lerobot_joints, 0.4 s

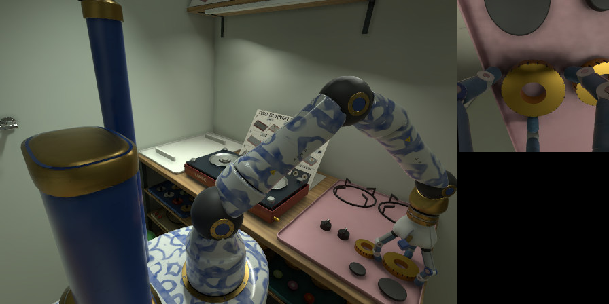R joints 32 40 -8 91 5 49 -94, 464 -316 21, -1 -1 -100, 62 79 -1, 91, tips 0 -54 147, 46 26 147, -46 27 147. Torso joints 479. Base. Camera -220 -291 527, 67 64 -38, 70 -71 4
{"j1.pos": 32.4, "j2.pos": 39.7, "j3.pos": -7.5, "j4.pos": 91.2, "j5.pos": 5.3, "j6.pos": 49.2, "j7.pos": -93.7, "grip.pos": 64, "thumb_x.pos": 0.0, "thumb_y.pos": -53.6, "thumb_z.pos": 146.9, "index_x.pos": 46.3, "index_y.pos": 26.4, "index_z.pos": 147.0, "middle_x.pos": -46.3, "middle_y.pos": 26.9, "middle_z.pos": 146.8, "t1.pos": 479.0, "forward.pos": 0.0, "left.pos": 0.0, "turn_left.pos": 0.0}

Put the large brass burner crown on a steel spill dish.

{"j1.pos": 32.3, "j2.pos": 39.6, "j3.pos": -7.5, "j4.pos": 91.3, "j5.pos": 5.3, "j6.pos": 49.1, "j7.pos": -93.6, "grip.pos": 52, "thumb_x.pos": 0.0, "thumb_y.pos": -42.6, "thumb_z.pos": 146.9, "index_x.pos": 37.3, "index_y.pos": 21.4, "index_z.pos": 147.0, "middle_x.pos": -37.3, "middle_y.pos": 20.9, "middle_z.pos": 146.8, "t1.pos": 479.0, "forward.pos": 0.0, "left.pos": 0.0, "turn_left.pos": 0.0}
